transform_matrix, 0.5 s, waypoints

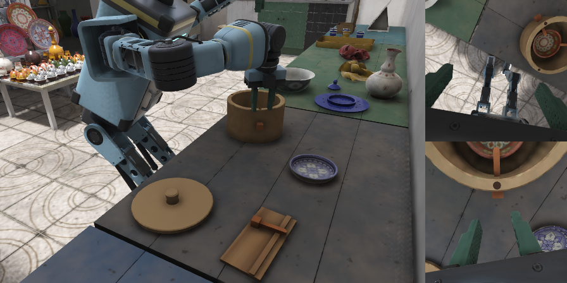R 499 -211 152, -3 7 -100, 90 43 0, 40. L 442 130 402, 0 -1 -100, 0 -100 1, 110. Base. Camera 564 -1104 514, -21 85 -48, 97 23 -1
right matrix: -0.428 0.903 -0.030 0.499 0.901 0.429 0.066 -0.211 0.072 0.001 -0.997 0.152; gripper: 0.040
left matrix: 1.000 0.000 -0.001 0.442 0.000 -1.000 -0.005 0.130 -0.001 0.005 -1.000 0.402; gripper: 0.110
base: 0.000 0.000 0.000

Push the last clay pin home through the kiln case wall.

right matrix: -0.959 0.277 -0.064 0.506 0.277 0.961 0.013 -0.287 0.065 -0.005 -0.998 0.137
left matrix: 1.000 0.000 0.001 0.443 0.000 -1.000 0.000 0.130 0.001 0.000 -1.000 0.403
